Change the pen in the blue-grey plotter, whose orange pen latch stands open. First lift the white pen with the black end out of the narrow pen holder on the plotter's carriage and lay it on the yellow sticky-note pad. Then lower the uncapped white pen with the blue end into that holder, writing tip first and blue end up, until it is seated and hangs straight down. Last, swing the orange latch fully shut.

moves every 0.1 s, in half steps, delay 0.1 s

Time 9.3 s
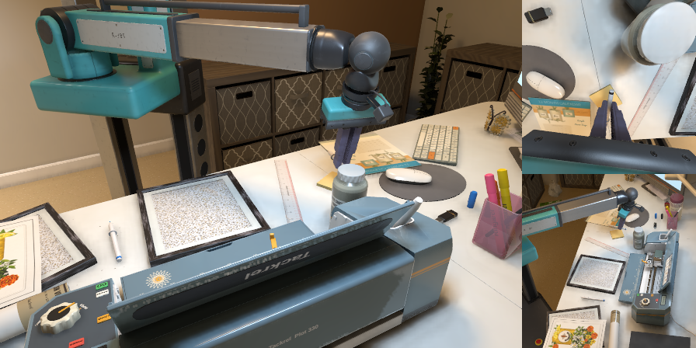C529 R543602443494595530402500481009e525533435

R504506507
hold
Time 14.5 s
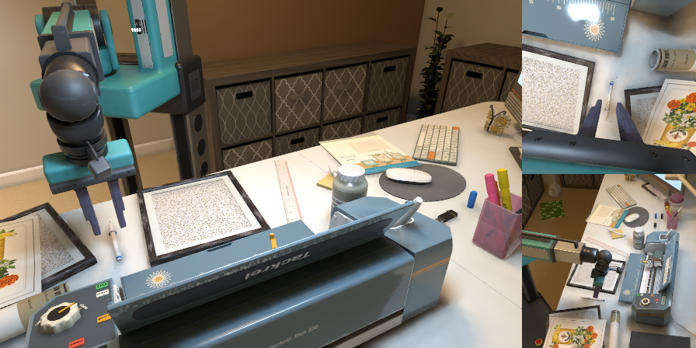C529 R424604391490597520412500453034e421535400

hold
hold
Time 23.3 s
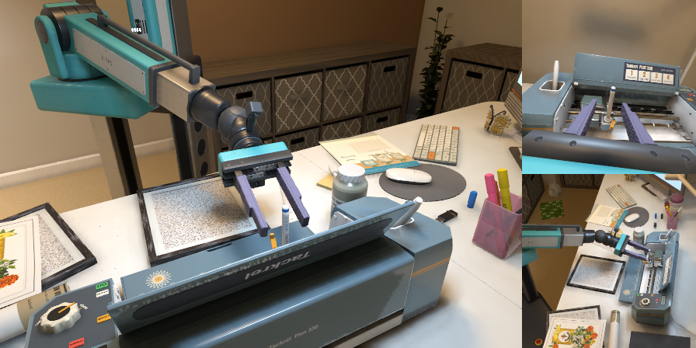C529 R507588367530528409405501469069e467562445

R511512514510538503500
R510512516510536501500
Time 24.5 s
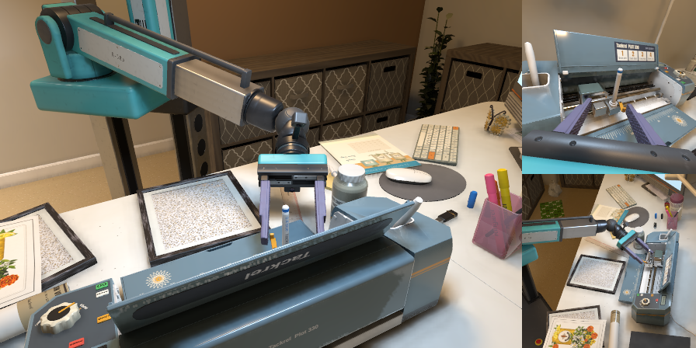C529 R510598369495537407400500506081e493566447

hold
hold
R500500500500500500469
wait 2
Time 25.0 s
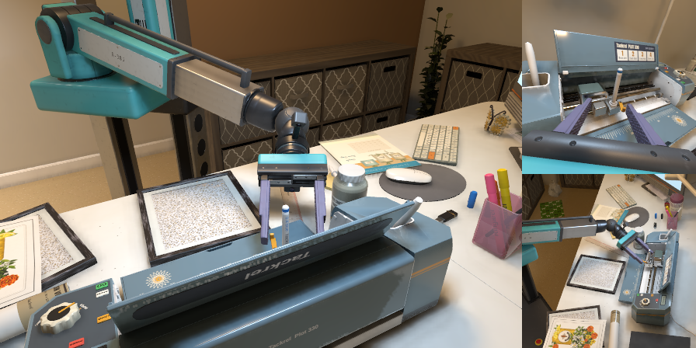C529 R510598370495537407400500506081e493566447

hold
R499500498
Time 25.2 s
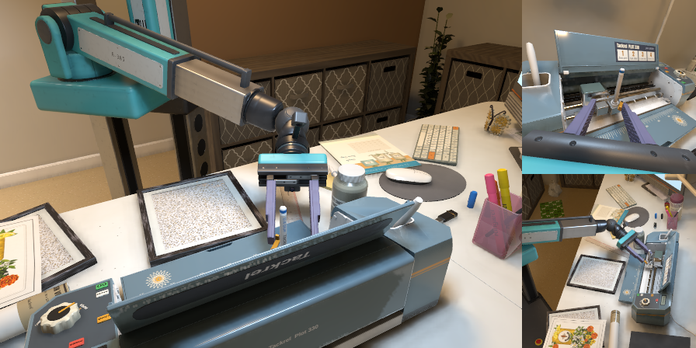C529 R510598370495537407400500505053e493566447

hold
R499500496500500500500
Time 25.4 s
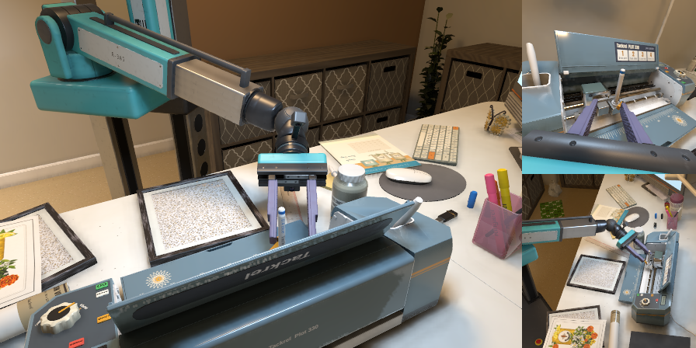C529 R510598370495537407400500505053e492566447

R501500496500496500495
R506500495500490500510
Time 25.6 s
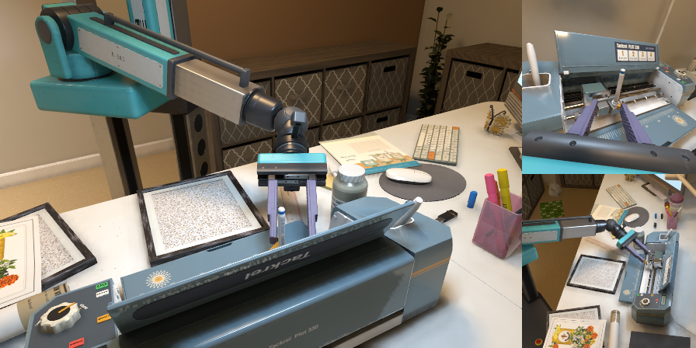C529 R510598370496537407400501504053e492566447

R511502493499482502504
R517502491499476502500
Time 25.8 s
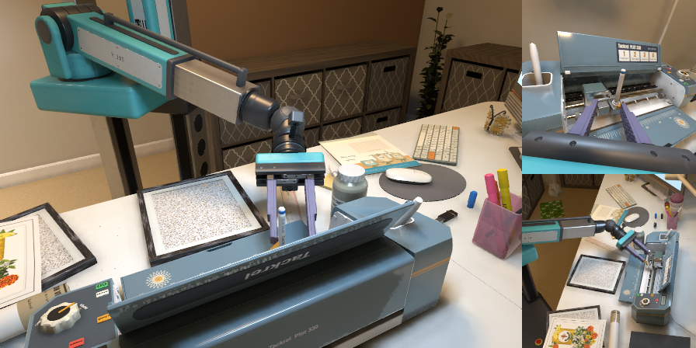C529 R510598370500537407400500500051e490566447

R517504484500482500500
R513506483501490498500
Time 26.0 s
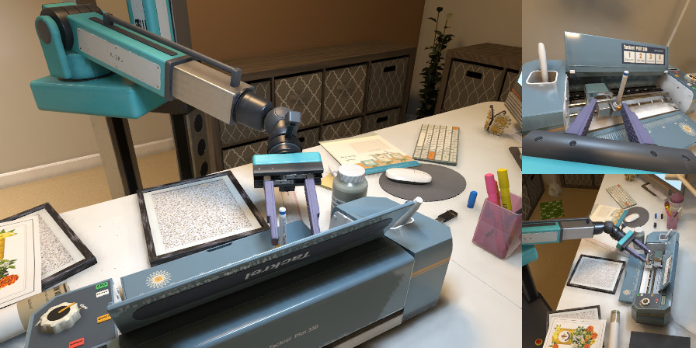C529 R512598369507537407400500493057e487565447

R513508483500494500500
R512510481
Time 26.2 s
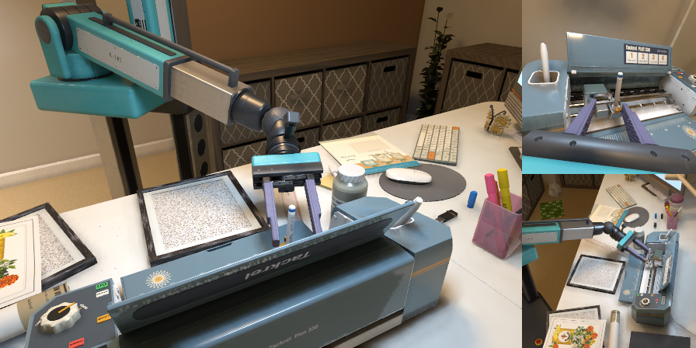C529 R512598369508537408400500491060e486565446

R510510480501496498496
hold
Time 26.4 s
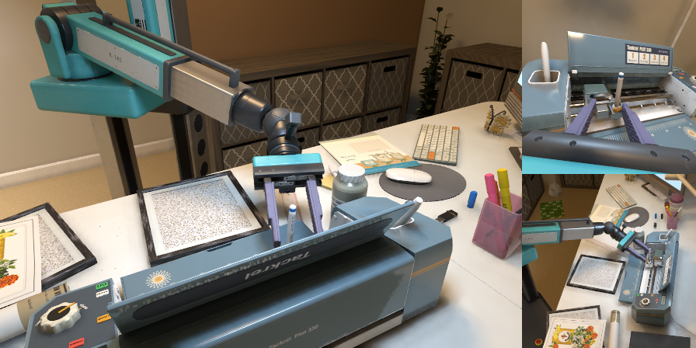C529 R513598368508538408400499491058e487566446

hold
hold
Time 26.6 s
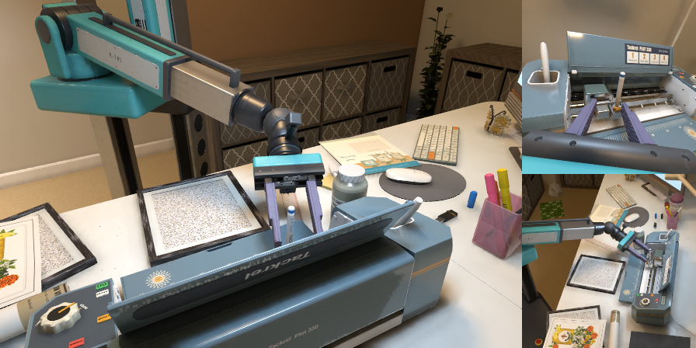C529 R513598368508538408400499491058e487566445

hold
R510508482
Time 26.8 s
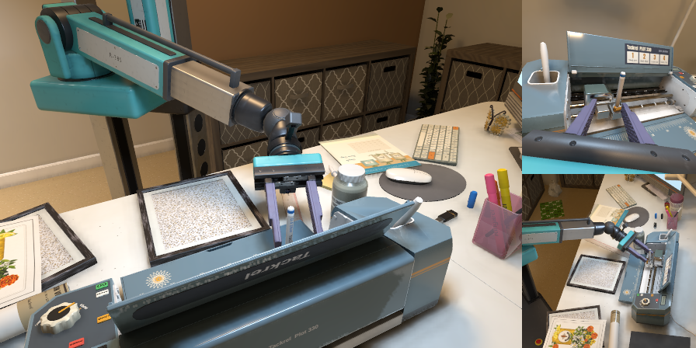C529 R513598368508538408400499491058e487566445

R510510480
R510510480
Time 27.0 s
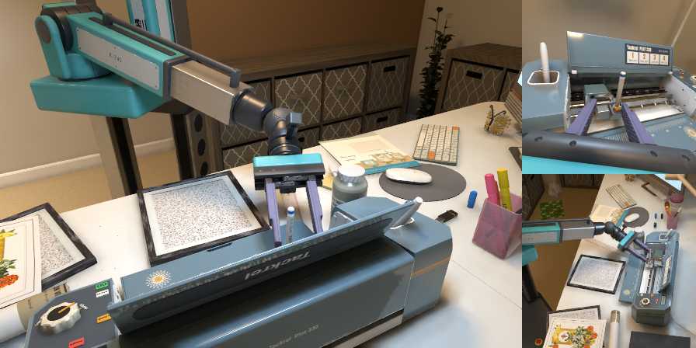C529 R513598368508538408400499492058e487566445

hold
hold
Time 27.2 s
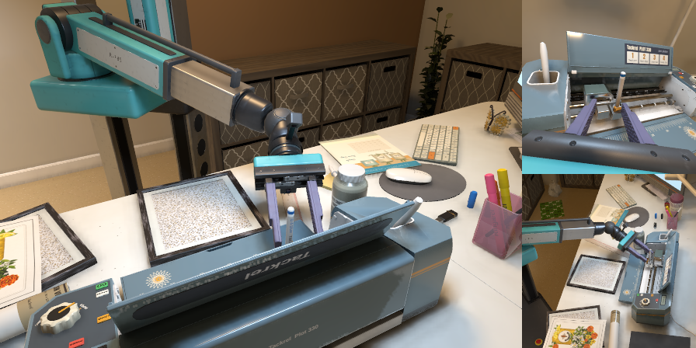C529 R513598368507538408400499492058e487566445

R507506492501494498506
R503500503
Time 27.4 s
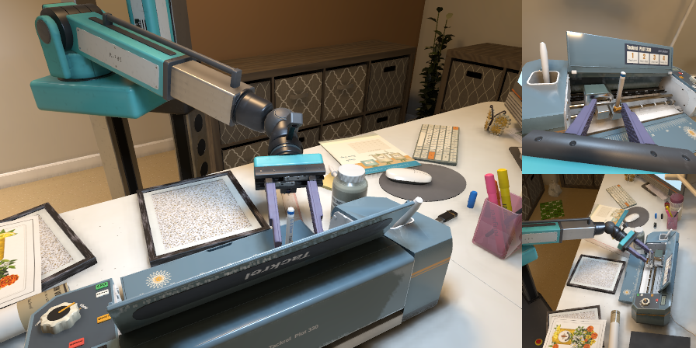C529 R513598368507538408400499492057e487566445

R497486522504492499500
R490468541509490498500
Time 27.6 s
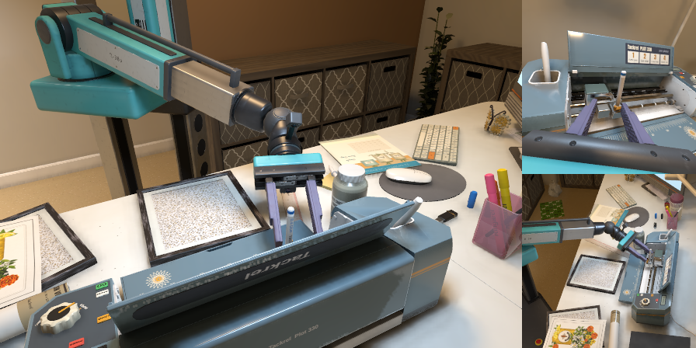C529 R513598369508538408400499491056e487565446

R484454552516488501500
R481446555522484503500
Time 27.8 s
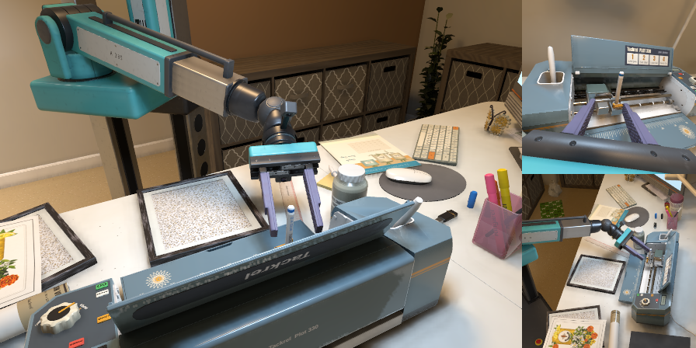C529 R511594374512542410401500487064e484561449

R481442555524484503500
R480444552524484505500
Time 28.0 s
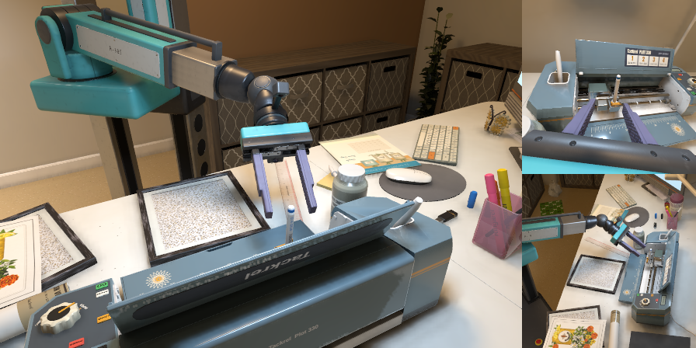C529 R509588380516550415402500481064e478552452

R485454543522486504500
R488464532516490503500
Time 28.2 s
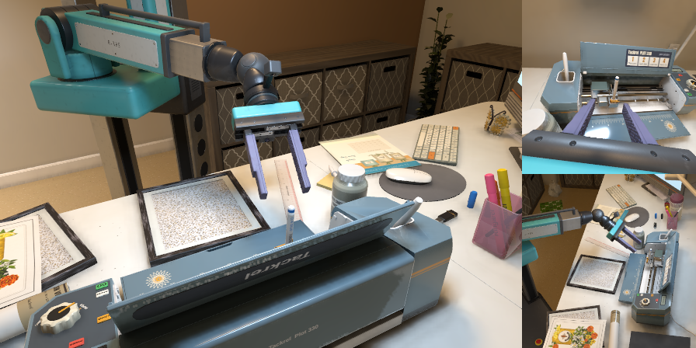C529 R507582385520557420403500476064e473542454

R493480517508494502500
hold
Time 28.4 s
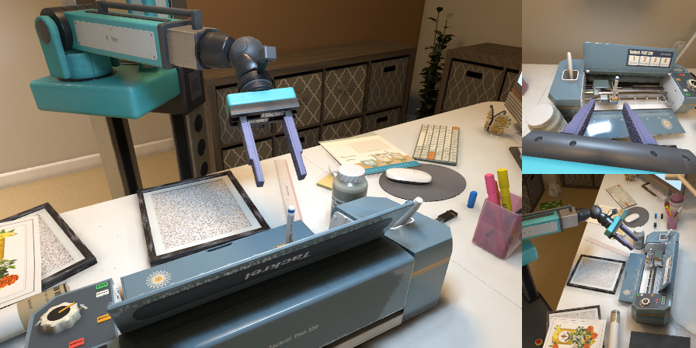C529 R506579388522561424404500472064e470536455

hold
hold
hold
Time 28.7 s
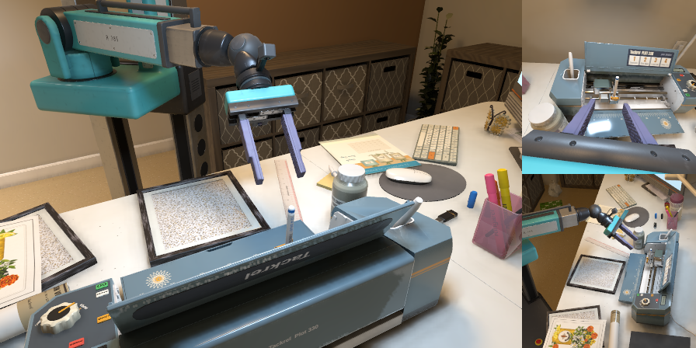C529 R506579388522561424404500472064e470535455

R499504483496496499470
R498510464490492497500
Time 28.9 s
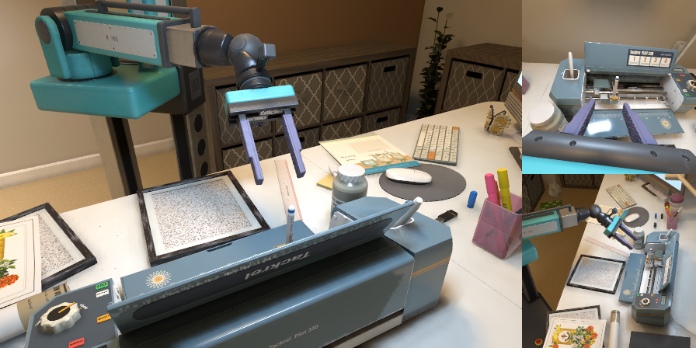C529 R506579388522561424404500472064e470535455

R498518443485488495500
R497522432483484493500
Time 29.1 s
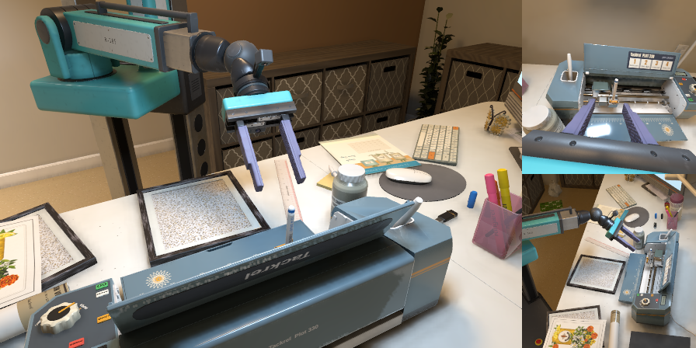C529 R506580383526558422405500468064e468537453

R498522430481482492500
R501522435481486492500
